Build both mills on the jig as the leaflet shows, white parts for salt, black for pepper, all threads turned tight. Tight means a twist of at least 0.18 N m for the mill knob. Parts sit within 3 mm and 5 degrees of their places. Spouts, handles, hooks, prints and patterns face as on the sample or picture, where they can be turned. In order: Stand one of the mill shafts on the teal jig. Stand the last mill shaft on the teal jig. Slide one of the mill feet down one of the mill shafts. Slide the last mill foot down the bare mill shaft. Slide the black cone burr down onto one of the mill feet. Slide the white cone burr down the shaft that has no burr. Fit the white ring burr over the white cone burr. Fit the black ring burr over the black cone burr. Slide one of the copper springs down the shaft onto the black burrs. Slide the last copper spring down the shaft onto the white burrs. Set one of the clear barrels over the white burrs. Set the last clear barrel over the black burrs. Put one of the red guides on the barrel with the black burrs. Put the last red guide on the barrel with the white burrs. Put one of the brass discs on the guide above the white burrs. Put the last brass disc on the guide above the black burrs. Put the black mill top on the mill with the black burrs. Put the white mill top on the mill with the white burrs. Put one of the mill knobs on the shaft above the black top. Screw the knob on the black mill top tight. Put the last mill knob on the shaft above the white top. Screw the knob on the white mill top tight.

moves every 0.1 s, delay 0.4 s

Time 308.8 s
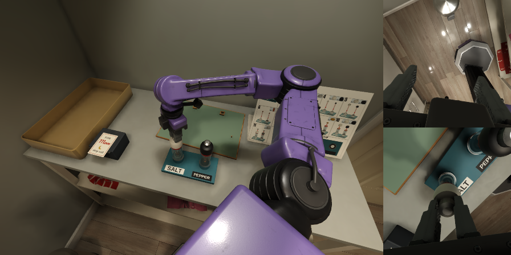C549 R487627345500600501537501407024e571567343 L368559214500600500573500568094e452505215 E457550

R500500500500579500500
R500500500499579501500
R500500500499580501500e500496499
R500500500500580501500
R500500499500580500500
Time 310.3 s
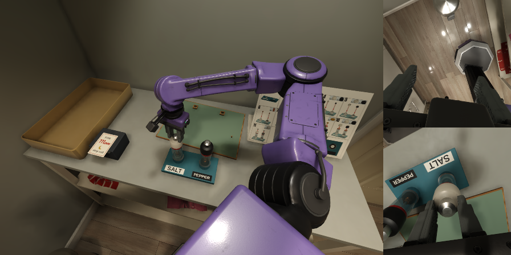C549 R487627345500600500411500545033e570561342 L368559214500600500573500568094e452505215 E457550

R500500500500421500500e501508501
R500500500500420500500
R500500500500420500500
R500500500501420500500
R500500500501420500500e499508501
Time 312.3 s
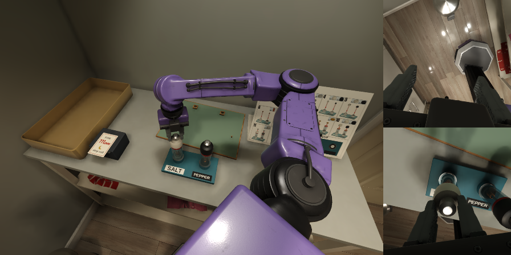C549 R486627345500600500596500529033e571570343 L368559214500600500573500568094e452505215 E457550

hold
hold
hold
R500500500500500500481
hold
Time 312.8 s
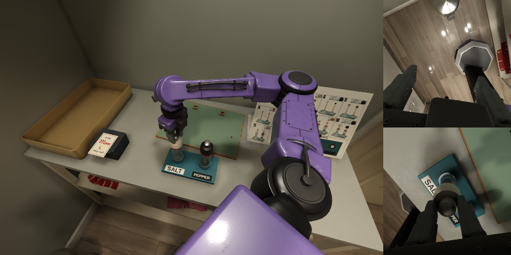C549 R487627345500600500558500581033e571572343 L368559214500600500573500568094e452505215 E457550

hold
hold
hold
R500500499500516500500e500502500
R500500499500539500500
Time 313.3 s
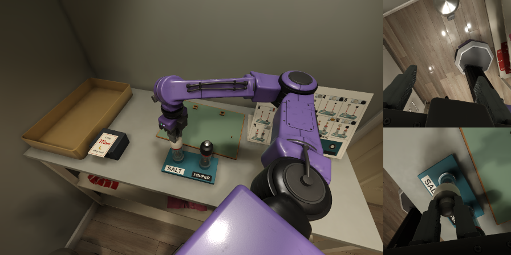C549 R487627345500600500558500582024e571572343 L368559214500600500573500568094e452505215 E457550

R500500500500560500500
R500500500500573500500
R500500500500578500500e500496500
R500500500500579500500
R500500500500579500500
R500500500500580500500
R500500500500580500500e500496500
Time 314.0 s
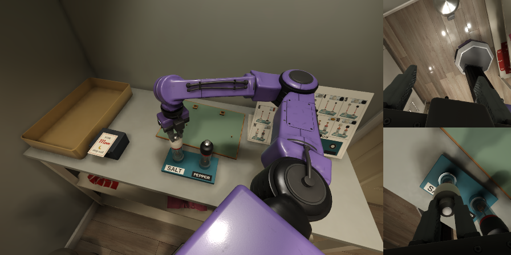C549 R487626345500600500589500546024e571570343 L368558214500600500573500568094e452505215 E457550

R500500500500580501500
R500500500500580501500
R500500500500579501500
R500500500500572500500
R500500500500560500500
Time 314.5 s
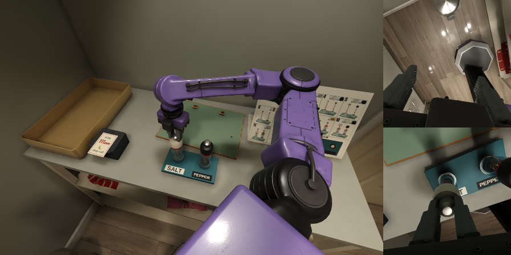C549 R487627345500600500584500446024e570568343 L368558214500600500573500568094e452505215 E457550

R500500500499550500500e500499500
R500500500500543500500
R500500500500541500500
R500500499500540500500
R500500499500536500500
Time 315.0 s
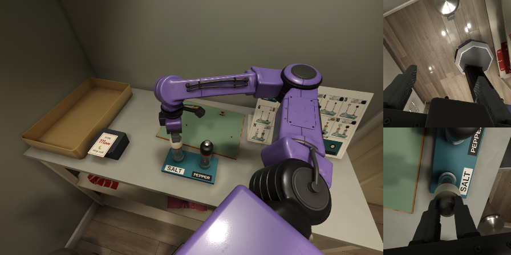C549 R487627345500600501496500400024e570566343 L368559214500600500573500568094e452505215 E457550

R500500499500530500500
R500500500500524500500
R500500500499521501500
R500500500499520501500
R500500500500520501500
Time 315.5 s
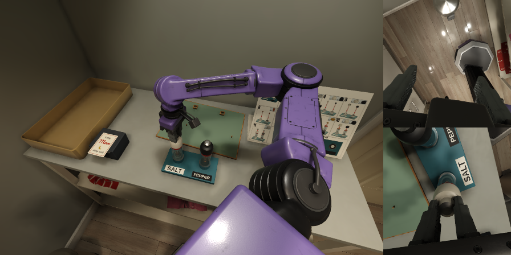C549 R487627345500600501446500416024e570565343 L368559214500600500573500568094e452505215 E457550

R500500500500520500500
R500500500500520500500
R500500500500520500500e501501500
R500500500500520500500
R500500500500520500500
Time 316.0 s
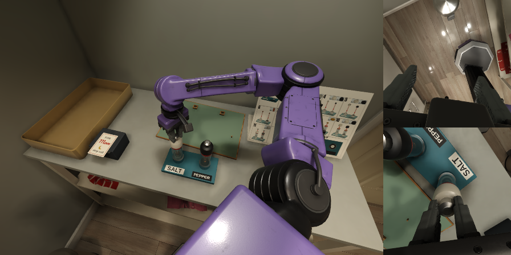C549 R487627345500600500426500432024e570565342 L368559214500600500573500568094e452505215 E457550

R500500500500520500500
R500500499500520500500
R500500499500520500500
R500500500500517500500
R500500500500514500500
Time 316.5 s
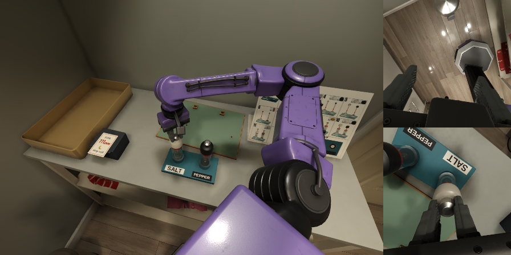C549 R487627345500600500411500453024e570564342 L368559214500600500573500568094e452505215 E457550

R500500500500510500500
R500500500500508500500
R500500500500507500500
R500500500500507500500
R500500500500507500500
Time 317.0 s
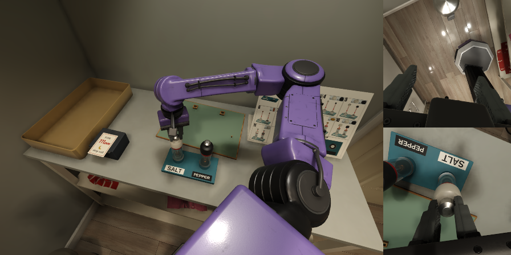C549 R487627345500600500403500477025e570563342 L368559214500600500573500568094e452505215 E457550

R500500500500507500500
R500500500500507500500
R500500500500507500500
R500500500500507500500
R500500500500508500500
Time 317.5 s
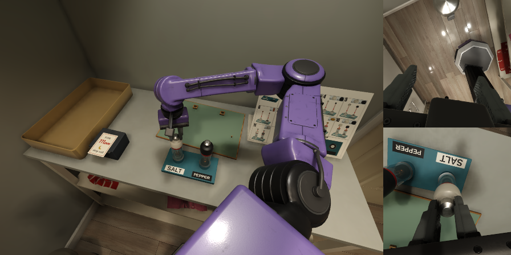C549 R487627345500600500401500486025e570563342 L368559214500600500573500568094e452505215 E457550

R500500500500508500500
R500500500500508500500
R500500500500507500500
R500500500500507500500
R500500500500507500500e502502500
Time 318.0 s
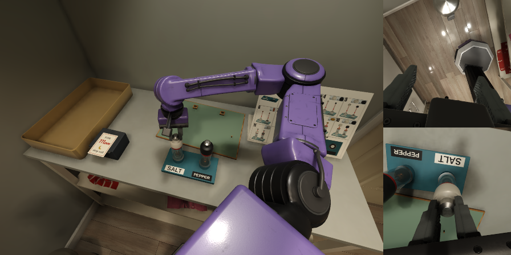C549 R487627345500600500400500493025e570563342 L368559214500600500573500568094e452505215 E457550

R500500500500507500500
R500500500500510500500
R500500500500513500500
R500500500500517500500
R500500500500519500500
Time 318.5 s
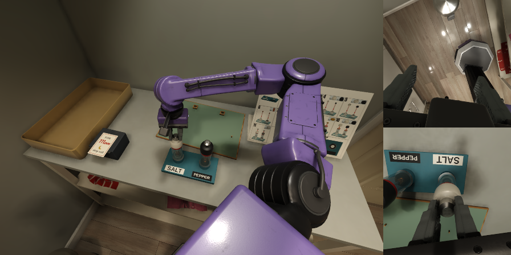C549 R487627345500600500400500503025e570562342 L368559214500600500573500568094e452505215 E457550

R500500500500520500500
R500500500500520501500
R500500499500517501500
R500500499500514500500
R500500500500510500500
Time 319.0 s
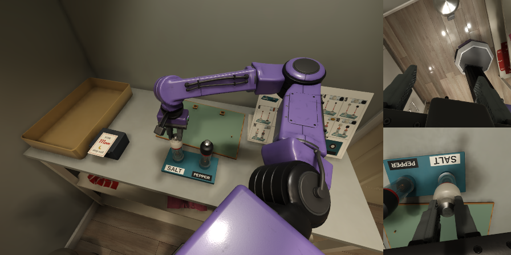C549 R487627345500600500402500519025e570562342 L368558214500600500573500568094e452505215 E457550

R500500500500508500500
R500500500500507500500
R500500500500507500500e500504501
hold
R500500500500504500500
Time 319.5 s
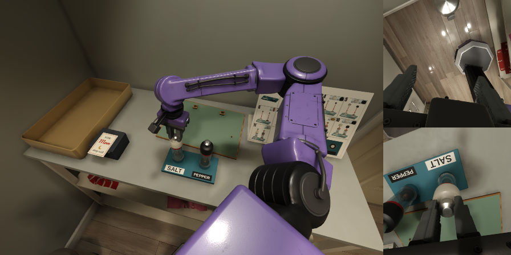C549 R487627345500600501408499540025e570561342 L368558214500600500573500568094e452505215 E457550

hold
hold
hold
R500500500500505500500
R500500500500510500500
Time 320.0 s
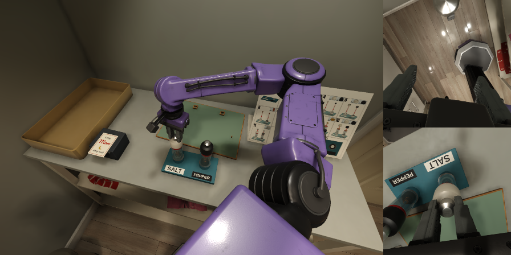C549 R487627345500600500411500546024e570563342 L368559214500600500573500568094e452505215 E457550

R500500500500515500500
R500500500500516500500
R500500500500513500500
hold
hold
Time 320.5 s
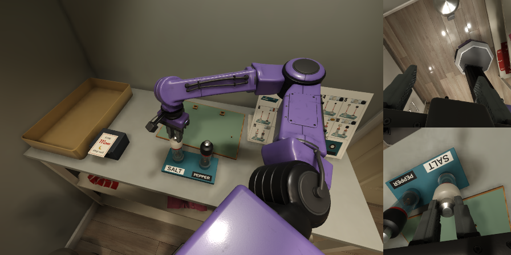C549 R487627345500600501415500553025e570562342 L368559214500600500573500568094e452505215 E457550

hold
hold
R500500500500497500500
R500500500500495500500
R500500500500494500500
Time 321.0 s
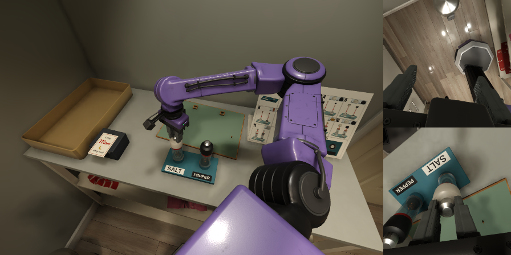C549 R487627345500600500421500562025e570562342 L368559214500600500573500568094e452505215 E457550

hold
hold
hold
hold
R500500500500500500517
hold
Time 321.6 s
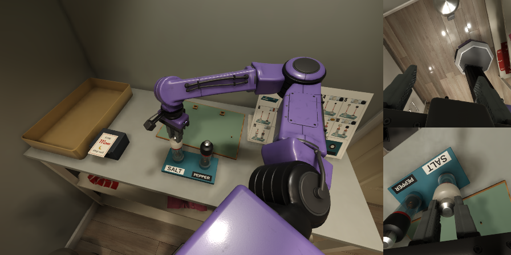C549 R487627345500600500418500558025e570562342 L368559214500600500573500568094e452505216 E457550

hold
hold
R500498500
R500490500
R500479500
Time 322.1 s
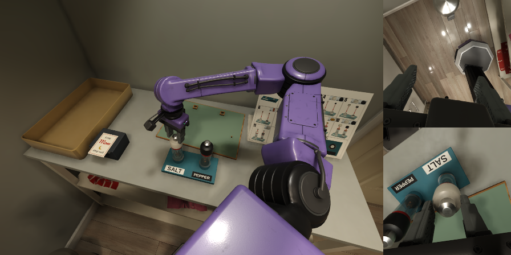C549 R487627345500600500418500558042e570562342 L368559214500600500573500568094e452505215 E457550

R501467503
R503460509
R507462521
R510467535
R514473548e504502498
R516477557e503503499
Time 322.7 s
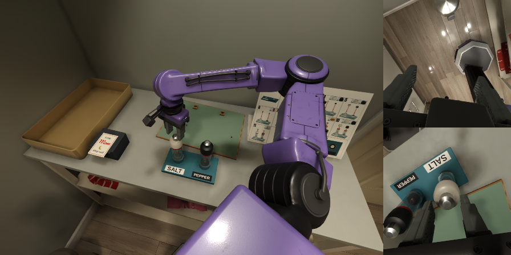C549 R487621346500600500418499557042e570560342 L368559214500600500573500568094e452505215 E457550

R517480560
R517482557
R514485547
R510489535
R506493521
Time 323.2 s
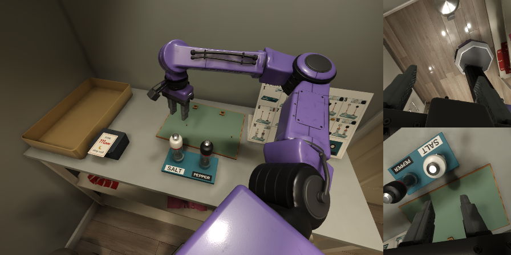C549 R492608363500600500418500558042e572559340 L368559214500600500573500568094e452505215 E457550

hold
hold
hold
R500500500500500500500
hold
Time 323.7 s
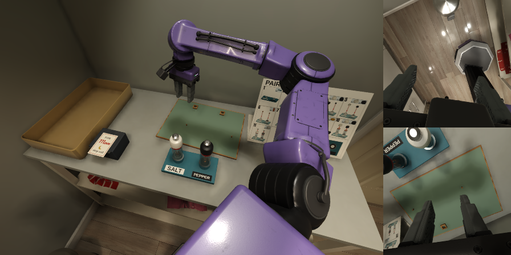C549 R496604376500600500418500558042e571558341 L368559214500600500573500568094e452505215 E457550

hold
hold
R500500500
hold
hold
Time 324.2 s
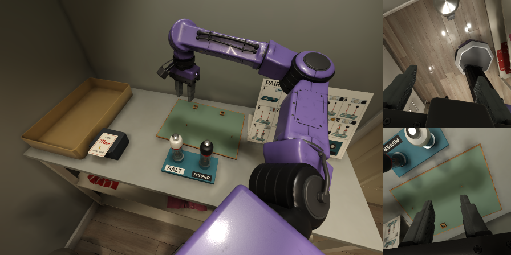C549 R496604376500600500418500557042e571558341 L368559214500600500573500568094e452505215 E457550

hold
hold
hold
hold
hold
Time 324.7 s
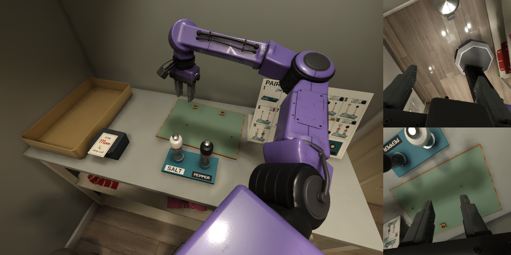C549 R496604376500600500418500557042e571558341 L368559214500600500573500568094e452505215 E457550

done
